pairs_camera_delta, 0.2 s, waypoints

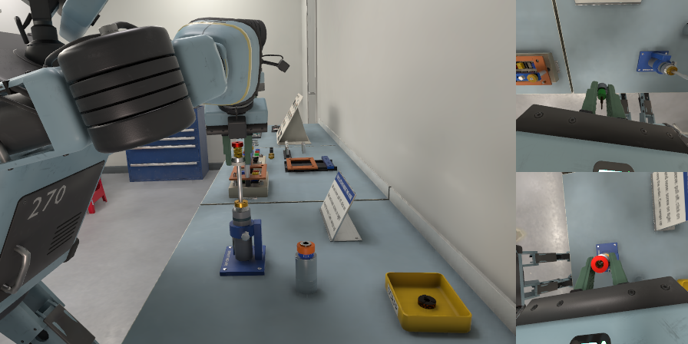R -40 -29 755, 0 76 65, 100 -6 7, 26. L -17 -129 961, 4 97 24, -28 25 -93, 16. Base. Camera 386, -4 -97 -25

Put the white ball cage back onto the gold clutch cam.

R: position x=+1 y=+12 z=+3 rotation rx=+0.0 ry=+0.0 rz=-0.1 grip=-26 | L: position x=+0 y=+0 z=+0 grip=-16 | base forward=+0 left=+0 turn_left=+0.0
